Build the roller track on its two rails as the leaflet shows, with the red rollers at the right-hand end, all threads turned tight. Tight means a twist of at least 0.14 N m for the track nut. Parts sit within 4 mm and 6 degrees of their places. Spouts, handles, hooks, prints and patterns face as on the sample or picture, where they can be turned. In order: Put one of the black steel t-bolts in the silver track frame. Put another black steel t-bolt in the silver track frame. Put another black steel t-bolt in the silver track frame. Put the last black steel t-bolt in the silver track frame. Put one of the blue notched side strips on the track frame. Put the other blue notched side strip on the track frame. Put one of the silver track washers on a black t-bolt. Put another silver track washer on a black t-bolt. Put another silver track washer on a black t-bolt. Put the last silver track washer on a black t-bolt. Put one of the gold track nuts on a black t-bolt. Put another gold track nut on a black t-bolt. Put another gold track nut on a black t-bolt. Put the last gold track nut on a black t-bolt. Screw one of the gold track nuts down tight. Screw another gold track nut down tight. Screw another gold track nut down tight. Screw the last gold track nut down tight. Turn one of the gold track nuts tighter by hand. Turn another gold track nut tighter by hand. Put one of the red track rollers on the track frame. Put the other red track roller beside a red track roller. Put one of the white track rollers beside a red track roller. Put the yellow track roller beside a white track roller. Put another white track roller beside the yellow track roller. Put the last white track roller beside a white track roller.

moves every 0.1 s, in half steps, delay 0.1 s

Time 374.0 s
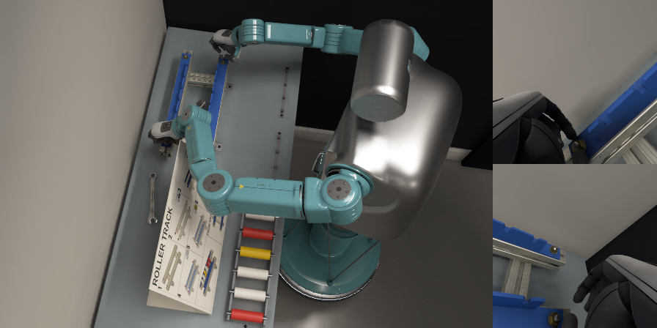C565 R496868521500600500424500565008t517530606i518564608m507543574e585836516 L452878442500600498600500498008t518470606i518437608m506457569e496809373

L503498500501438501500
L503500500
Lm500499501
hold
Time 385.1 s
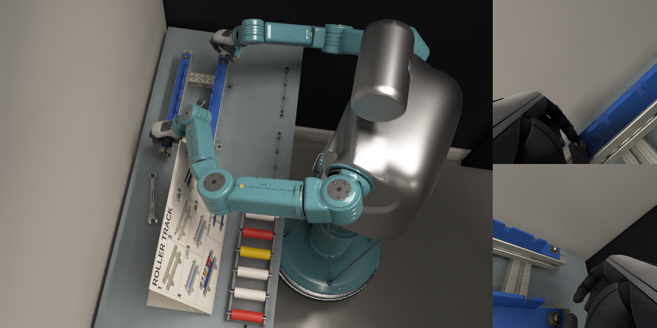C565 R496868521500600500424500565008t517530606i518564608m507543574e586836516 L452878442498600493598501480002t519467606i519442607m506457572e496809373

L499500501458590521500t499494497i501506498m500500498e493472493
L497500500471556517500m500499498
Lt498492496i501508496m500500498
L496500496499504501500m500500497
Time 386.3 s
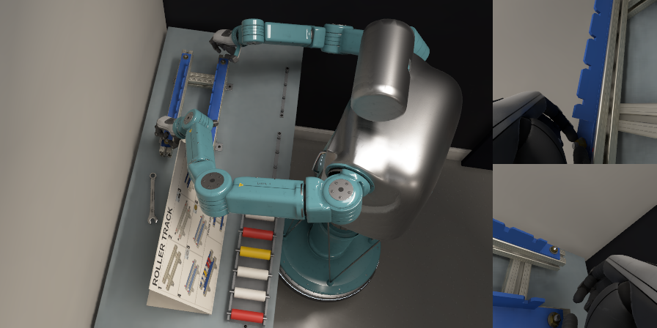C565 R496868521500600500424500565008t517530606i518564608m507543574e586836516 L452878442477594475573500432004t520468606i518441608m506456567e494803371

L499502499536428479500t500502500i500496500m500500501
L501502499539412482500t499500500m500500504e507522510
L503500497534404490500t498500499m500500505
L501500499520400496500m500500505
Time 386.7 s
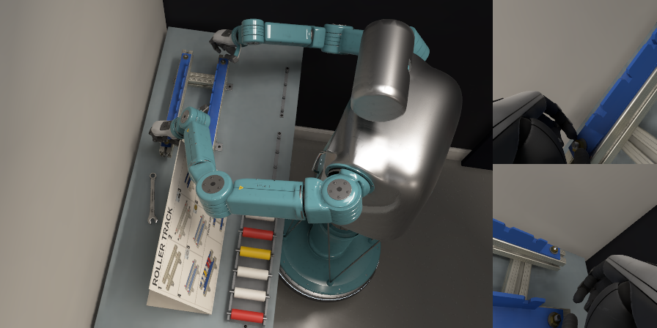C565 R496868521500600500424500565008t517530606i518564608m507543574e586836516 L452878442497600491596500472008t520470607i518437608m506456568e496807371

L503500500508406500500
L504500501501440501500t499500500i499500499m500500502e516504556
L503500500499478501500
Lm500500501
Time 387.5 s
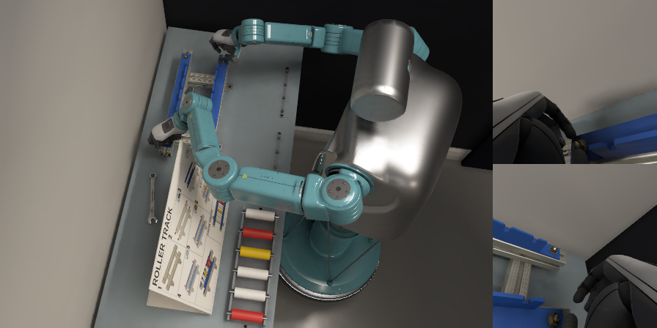C565 R496868521500600500424500565008t517530606i518564608m507543574e585836516 L453877442500600500594500534008t518470606i518436608m506456574e499810383

L500454500
L500456500
L500474500
hold
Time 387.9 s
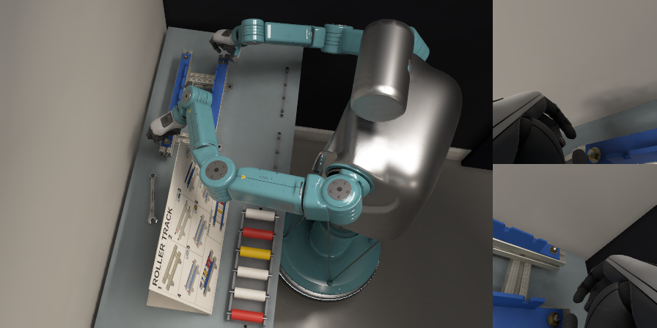C565 R496868521500600500424500565008t517530606i518564608m507543574e585836516 L453869442500600500594500534008t518470606i518436608m506456574e497807381

hold
R500510500500480500500
R500518500501462501500 L500500500
R501526501501470501500
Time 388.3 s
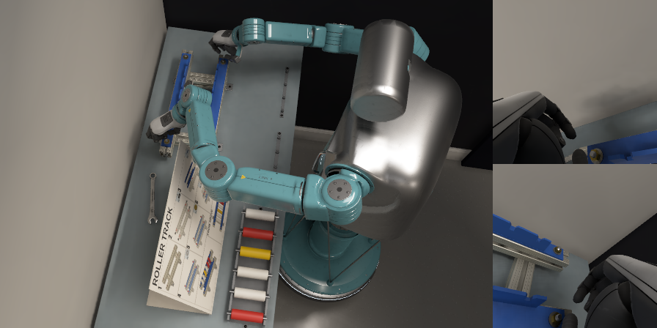C565 R496870521500600500418500557008t517530606i518564608m507543574e586836517 L453868442500600500594500534008t518470606i518436608m506456574e497806381

R499528501
R500520500
hold
R500500500
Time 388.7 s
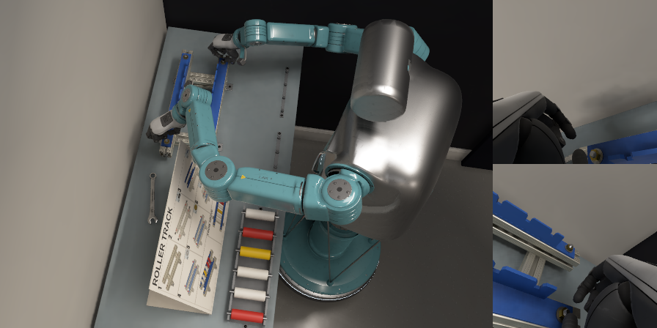C565 R496874521500600501413500550008t517530606i518564608m507543574e589837518 L453868442500600500594500534008t518470606i518436608m506456574e497806381

hold
hold
R500506500499496499500
R500510500499492499500
R500512500500492500500
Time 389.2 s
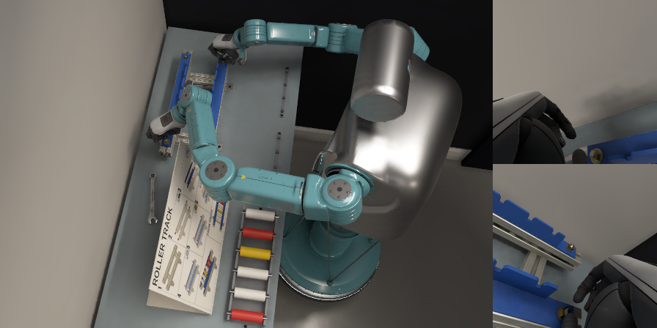C565 R496875521500600500413500549008t517530606i518564608m507543574e589837518 L453868442500600500594500534008t518470606i518436608m506456574e497806381

R500514500500492500500
R500514500500490500500
R500512500500492500500
hold
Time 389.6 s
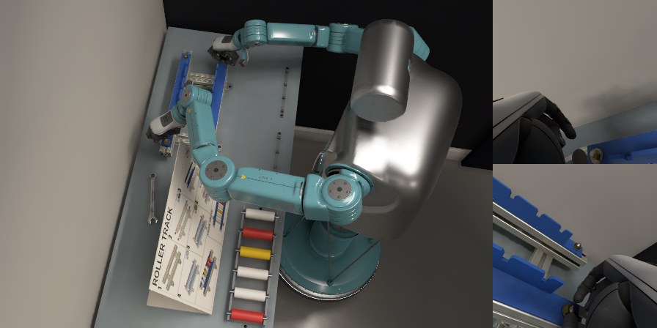C565 R496878521500600500409500542008t517530606i518564608m507543574e590837518 L453868442500600500594500534008t518470606i518436608m506456574e497806381

R500502500500498500500
hold
hold
Rt501503500i500498500
Rt500505500i500495500
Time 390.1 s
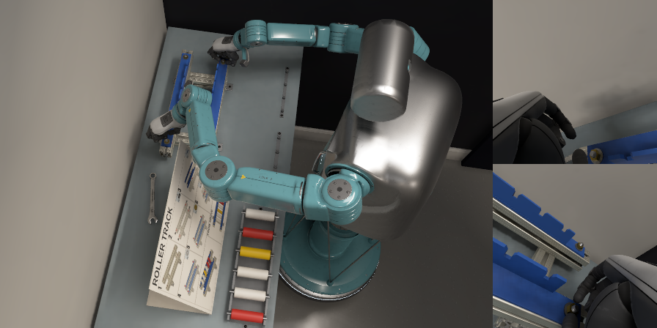C565 R496878521500600500409500541008t517530606i518564608m507543574e590837518 L453868442500600500594500534008t518470606i518436608m506456574e497806381

hold
R501502501i500496500
R501506501t500499499i500499499
R499510501t501504497i501495497m500500498
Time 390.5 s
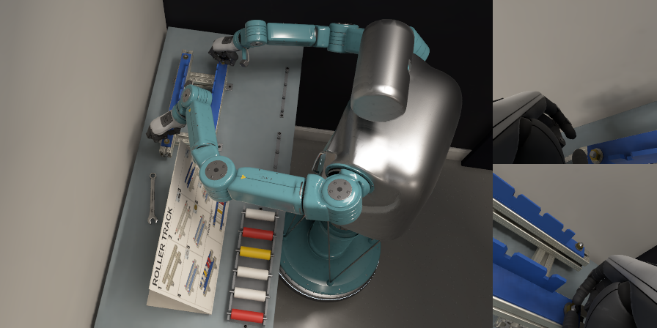C565 R496878521500600500409500541002t517534607i518559608m507543574e591837518 L453868442500600500594500534008t518470606i518436608m506456574e497806381

R500510500t501509494i502491494m500500497
Rt501510495m500500497
Rt501511495i502490496m500500497
R500506500t501510496m500500497
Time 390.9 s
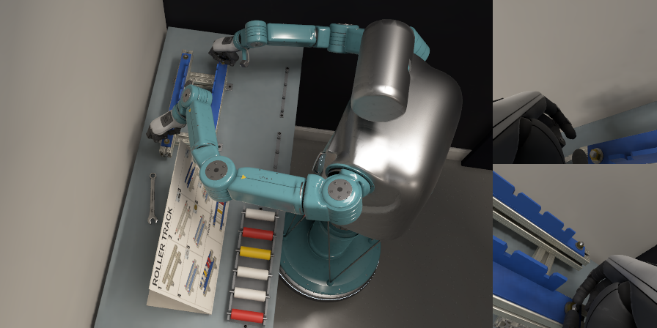C565 R496879522500600500409500541002t518534605i519558606m507543571e591837518 L453868442500600500594500534008t518470606i518436608m506456574e497806381

Rt501512494i502489495m500500497
Rt501516492i502486493m500500497
Rt501516491i502486492m500500497
R500506500500510500500t501517491i502485492m500500497
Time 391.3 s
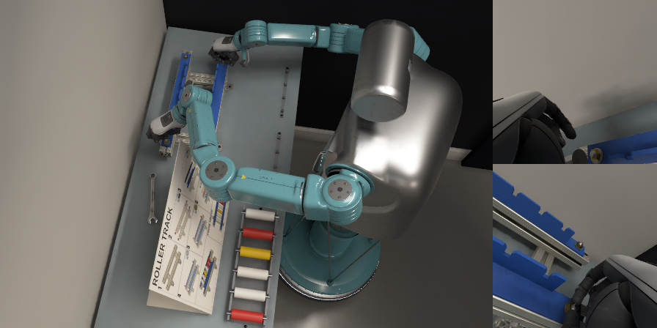C565 R496879522500600500409500541001t518534606i520558607m507543568e591837518 L453868442500600500594500534008t518470606i518436608m506456574e497806381

R500506500500520500500i503485491m500500497
R500506500499524499500
R501506501499526499500t503517490m500501499
R503506500500526500500
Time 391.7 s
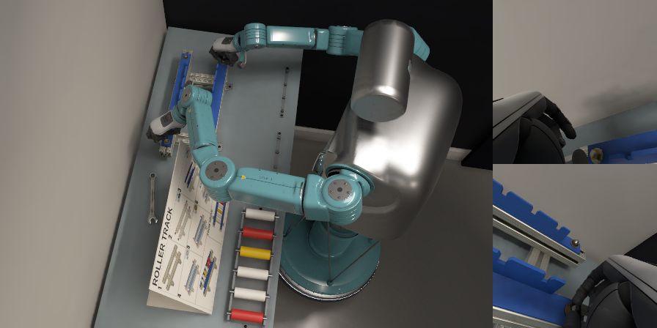C565 R496879521499600500414500551001t516534606i518558607m507543564e589838516 L453868442500600500594500534008t518470606i518436608m506456574e497806381

R503506500501526499500
R503506500500526497500e487500488
R503506503499526499500
R503506503500526500500
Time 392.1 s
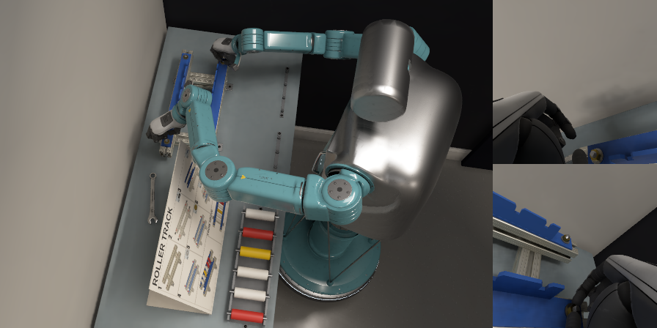C565 R496879521499600500424500565002t514534606i518558607m507544563e587839514 L453868442500600500594500534008t518470606i518436608m506456574e497806381

R504506501501528499500
R504506501500528497500
R504506501499528499500t508518490m500501499
R506506503500528500500
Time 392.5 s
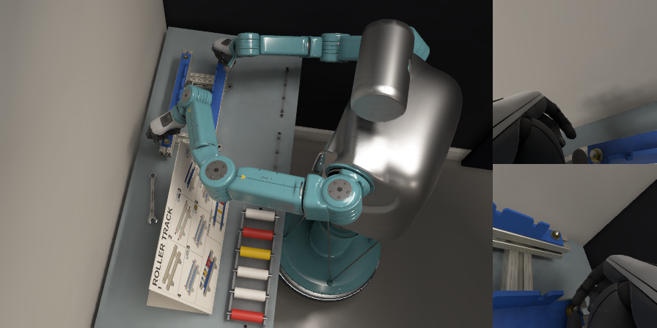C565 R495879521500600500437500578002t513534606i518559608m507544563e584840510 L453868442500600500594500534008t518470606i518436608m506456574e497806381

R506506503500528500500
R506506503500528497500
R506506503500528497500
R507506501500528497500
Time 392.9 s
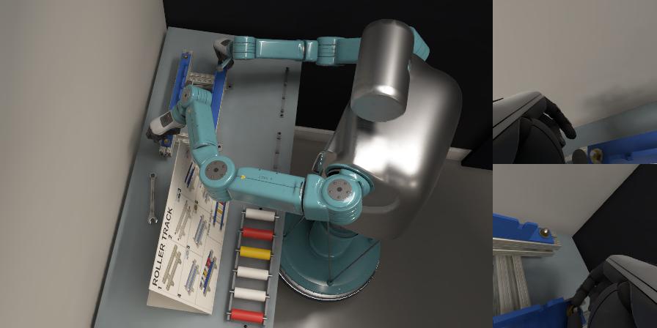C565 R495879521499600500453500588003t512534606i518559608m507545563e580840507 L453868442500600500594500534008t518470606i518436608m506456574e497806381

R509506503500528500500
R509506503500528500500
R509506503500528497500t511519489
R510506501500528497500
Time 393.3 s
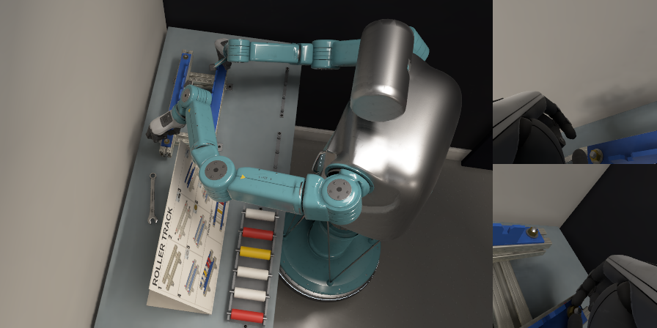C565 R495879521499600500469500595003t512534607i518559608m507545563e576839503 L453868442500600500594500534008t518470606i518436608m506456574e497806381

R510506501500526497500
R511506502500518497500
hold
R513506501500504500500t502516490
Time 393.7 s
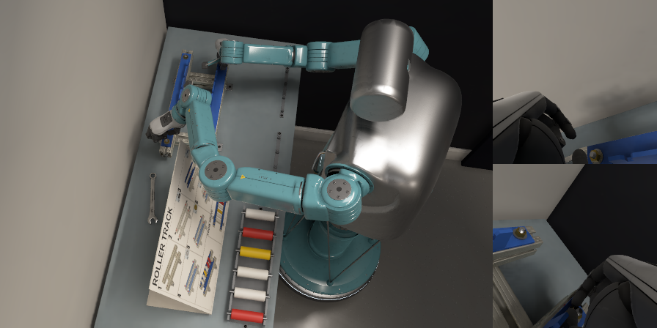C565 R495879521500600500484500599001t520535606i518558608m507545563e572838500 L453868442500600500594500534008t518470606i518436608m506456574e497806381

hold
hold
R513502501500498497500t502513493i503488494
R513498501500496497500t501504498i501496498
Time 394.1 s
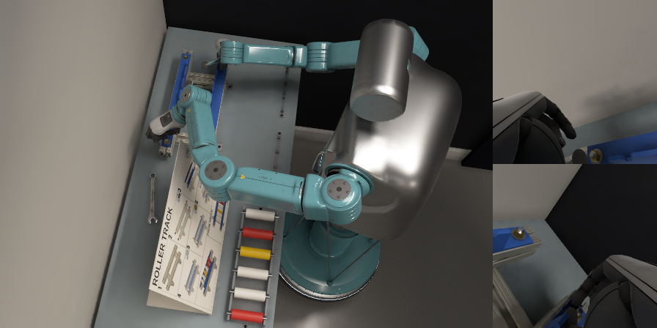C565 R495879521499600500485500599001t520536606i518558608m507545563e572838499 L453868442500600500594500534008t518470606i518436608m506456574e497806381

R511498502500496500500t499499500i498501500
R507498504500496500500t498497500i496503500
R509498503500490500500t498496501i498502500
R506498500500486500500t497496500i499503500
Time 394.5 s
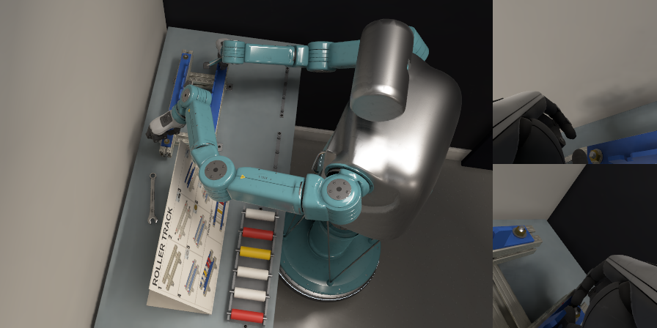C565 R495878521500600500482500598002t523535607i519559608m507545563e574838500 L453868442500600500594500534008t518470606i518436608m506456574e497806381

R503500500500490500500t498496501i499503500
Rt499498500
Rt499499499i500502500m500499505
Rt499500499m500499506
